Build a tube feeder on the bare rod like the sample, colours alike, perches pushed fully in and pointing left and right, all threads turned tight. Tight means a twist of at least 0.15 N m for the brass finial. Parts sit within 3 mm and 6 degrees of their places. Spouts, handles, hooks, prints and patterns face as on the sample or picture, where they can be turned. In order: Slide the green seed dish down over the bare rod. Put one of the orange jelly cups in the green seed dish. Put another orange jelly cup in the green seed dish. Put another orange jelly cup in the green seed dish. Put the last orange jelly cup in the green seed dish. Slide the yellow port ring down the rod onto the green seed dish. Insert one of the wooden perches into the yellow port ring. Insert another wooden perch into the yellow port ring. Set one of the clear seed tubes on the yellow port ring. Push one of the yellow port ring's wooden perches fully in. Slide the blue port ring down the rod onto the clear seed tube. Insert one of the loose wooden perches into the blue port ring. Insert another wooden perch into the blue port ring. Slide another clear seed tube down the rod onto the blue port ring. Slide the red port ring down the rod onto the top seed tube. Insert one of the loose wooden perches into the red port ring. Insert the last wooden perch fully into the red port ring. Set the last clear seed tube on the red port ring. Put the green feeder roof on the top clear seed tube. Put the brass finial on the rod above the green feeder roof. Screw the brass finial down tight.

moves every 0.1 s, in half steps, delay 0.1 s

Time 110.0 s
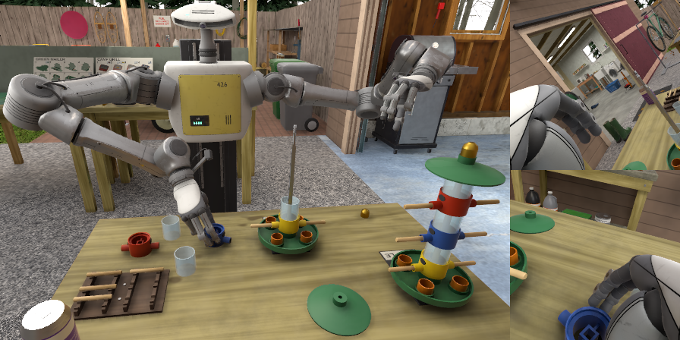C524 R472622419542591506514500401059t512513634i525588635m507588635r489543571e367541431 L587551445467587462557550565066t512490634i525408636m507408635r489456572e609562553

Rt501504500i500495500m500495500
Ri500495500m500495500
Rt501504500i500495500m500495500
Rt501504500i500496500m500495500
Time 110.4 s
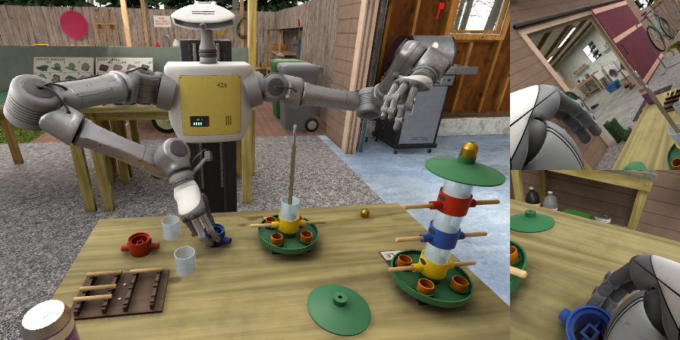C524 R472622419542591506514500401050t513516634i526583635m507583635r489543571e367541431 L587551445467587462557550565066t512490634i525408636m507408635r489456572e609563553

Rt500500499i500501500m499500500
R498492501t501510499i500496500m500497499r500501499
R504468502499498498500t501520497i499491499m500492498r500500497
R511440502499494498500t502527495i499487498m500488497r500500497
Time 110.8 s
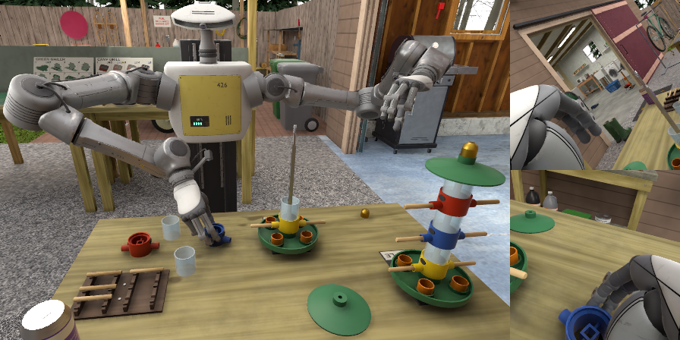C524 R473619419542591506514500401047t513518634i526582636m507582635r489544570e367539431 L587551445467587463557550565066t512490634i525408636m507408635r489456572e609563553

R523416501500490500500t502525495r500500497e512426504
R533400501500486500500t502527494i498485497m499486496r500500497e517408507
R537396503500484500500t502526494r500500497e521408512
R536396502500486500500t502526494m500486496r500501497e519410516
